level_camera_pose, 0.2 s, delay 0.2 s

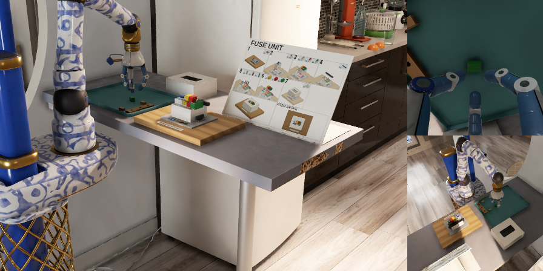R -270 556 1903, 0 100 0, 10 0 100, 31, tips 0 -23 147, 20 12 147, -20 12 147. Base. Camera 614, 0 37 93, 100 -1 0
R433639726500600500510500600031t500500500i500500500m500500500 B500500500

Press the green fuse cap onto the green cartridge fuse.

R432646726500600500510500600028t500503500i498499500m502498500
